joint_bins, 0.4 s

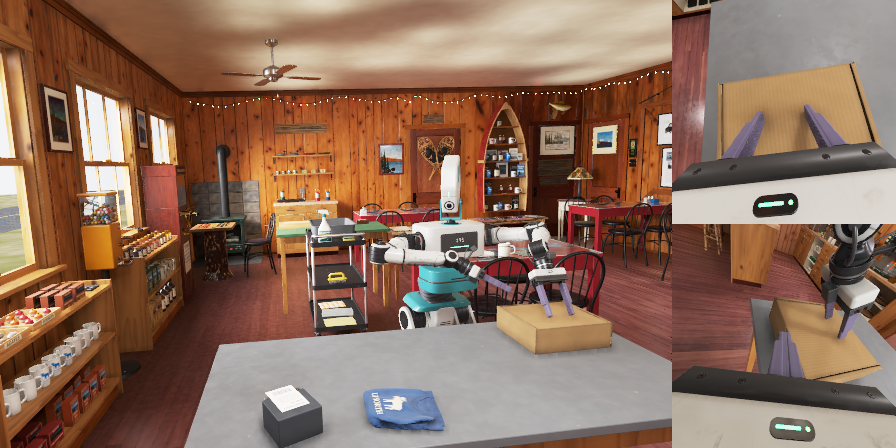R joints 95 50 -99 125 -131 29 33, 495 5 142, 52 73 -46, 85 -48 20, 0. L joints 102 9 -105 56 -95 59 42, 724 53 106, 56 -9 -83, -16 -99 0, 75. Torso joints 252. Base. Camera 1983 -1166 672, -95 28 -13, 29 96 -4

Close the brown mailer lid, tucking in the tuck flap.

128 128 128 128 128 128 128 0 127 128 127 130 127 126 130 149 128 128 128 128
